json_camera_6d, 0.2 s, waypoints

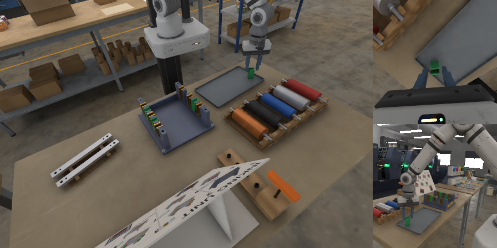R 308 -265 876, 9 68 73, -100 3 9, 36. Base. Camera 552, -9 -68 -73
{"arm": {"position": [0.308, -0.265, 0.876], "rotation": [-0.041, 0.736, -0.676, -0.995, 0.029, 0.091], "gripper": 0.036}, "base": [0.000, 0.000, 0.000]}

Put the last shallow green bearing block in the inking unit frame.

{"arm": {"position": [0.310, -0.250, 0.893], "rotation": [-0.041, 0.736, -0.676, -0.995, 0.030, 0.092], "gripper": 0.036}, "base": [0.000, 0.000, 0.000]}
